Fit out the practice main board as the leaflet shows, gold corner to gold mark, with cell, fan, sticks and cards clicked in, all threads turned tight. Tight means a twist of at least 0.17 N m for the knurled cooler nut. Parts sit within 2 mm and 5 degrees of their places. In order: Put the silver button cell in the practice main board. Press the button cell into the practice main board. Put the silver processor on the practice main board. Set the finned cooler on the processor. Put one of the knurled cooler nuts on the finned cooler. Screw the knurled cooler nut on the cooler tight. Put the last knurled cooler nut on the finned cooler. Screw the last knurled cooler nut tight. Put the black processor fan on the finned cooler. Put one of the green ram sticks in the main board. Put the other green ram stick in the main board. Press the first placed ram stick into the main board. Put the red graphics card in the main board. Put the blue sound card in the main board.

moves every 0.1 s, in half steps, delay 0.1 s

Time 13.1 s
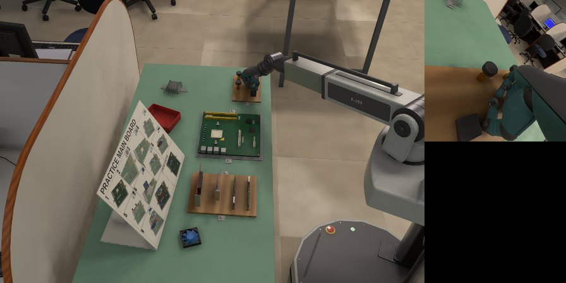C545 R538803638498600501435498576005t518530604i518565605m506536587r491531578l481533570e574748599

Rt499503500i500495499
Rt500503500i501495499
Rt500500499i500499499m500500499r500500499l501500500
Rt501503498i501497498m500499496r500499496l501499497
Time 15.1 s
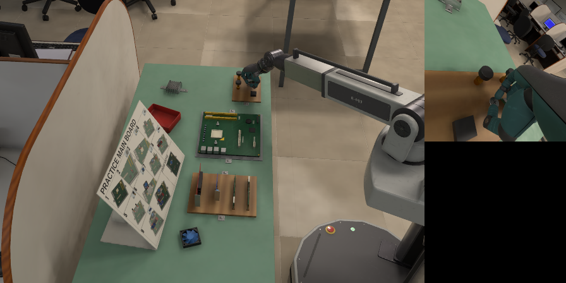C545 R538800638499600501435498576000t518533604i519561605m507533573r492529567l483531559e574745599

R497460470500488500500
R494460442500476500500
R491466416500468500500
R492478400498462501500
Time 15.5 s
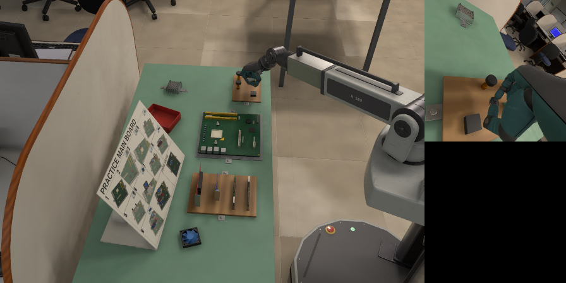C545 R537792629498600501426498567000t518533604i519561605m507533573r492529566l483531559e575739594

R491492391498460501500
R490500389498460501500
R490508389498460501500
R490514389499460503500
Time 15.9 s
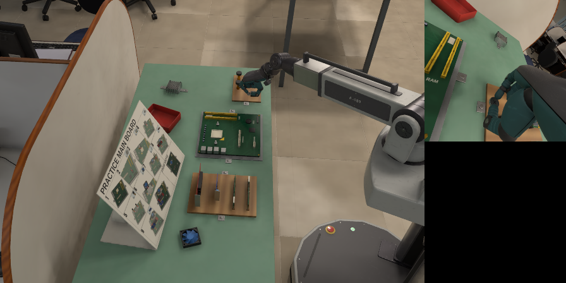C545 R536790606498600501410498544000t518533604i519561605m507533573r492529566l483531559e579736580

R491522396499460503500
R490526401498460501500
R493532420498466501500
R496534446498476501500
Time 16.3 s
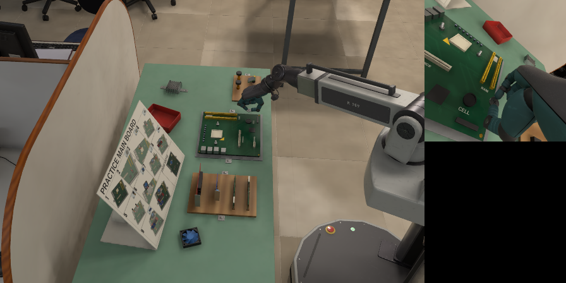C545 R534795584497600501401497516000t518533604i519561605m507533573r492529566l483531559e581739567

R498528471498486501500
R497514490
R499504498499498498500
R498502501t499501499i501494497r499500498
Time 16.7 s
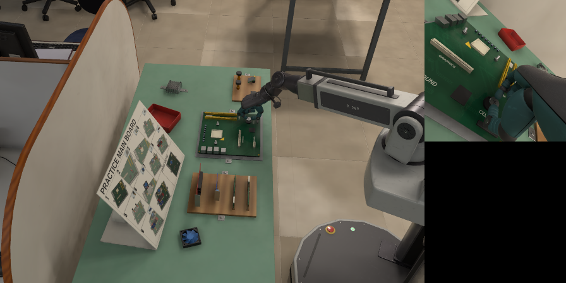C545 R534799579496600500400496508000t518533604i519561605m507533573r492529566l483531559e581744563

hold
R497502499498500501500
R499504498496500500500
R499508498m500500501r500500499
